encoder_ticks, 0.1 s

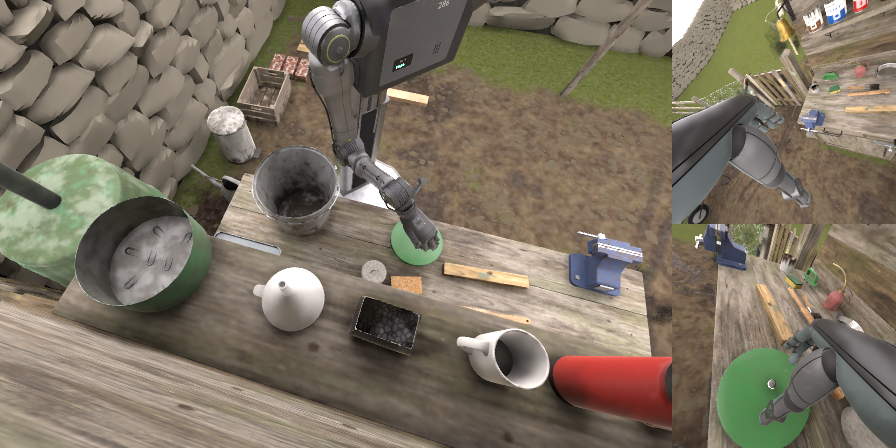R joints 4 -6 116 10 -84 -4, 538 -145 92, -2 21 -98, 99 17 2, 96, tips 18 -8 148, 24 120 149, 4 93 146, -15 76 139, -27 58 118. L joints 20 145 113 134 -55 23, 449 409 740, 0 0 -100, -100 0 0, 114, tips 18 13 147, 25 -124 148, 5 -124 149, -15 -125 145, -33 -123 122. Torso joints 927. Camera 738 -604 1109, -35 19 -92, 48 87 -1
2095,1982,3370,2163,1095,2004,96,18,-8,148,24,120,149,4,93,146,-15,76,139,-27,58,118,2279,3696,3333,3577,1419,2309,114,18,13,147,25,-124,148,5,-124,149,-15,-125,145,-33,-123,122,927

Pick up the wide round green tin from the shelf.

2095,1982,3371,2163,1095,2004,114,18,-13,148,25,124,149,5,121,148,-15,123,145,-37,121,123,2279,3696,3333,3577,1419,2309,114,18,13,147,25,-124,148,5,-124,149,-15,-125,145,-33,-123,122,927
